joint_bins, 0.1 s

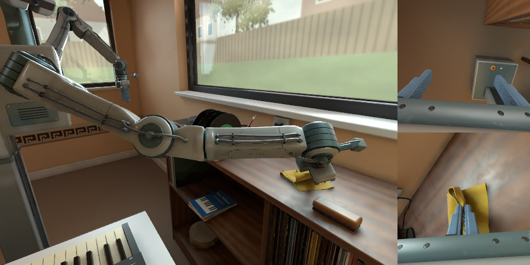R joints 55 45 29 66 -73 -10, 734 -695 50, 65 31 -70, -32 -72 -62, 4. L joints -23 143 123 126 -43 29, 450 377 182, 0 0 -100, 0 -100 0, 110. Torso joints 692. Camera 165 -982 355, 49 82 -30, 85 -53 -3

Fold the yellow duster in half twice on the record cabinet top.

128 128 128 127 128 126 7 128 128 128 128 128 128 255 128
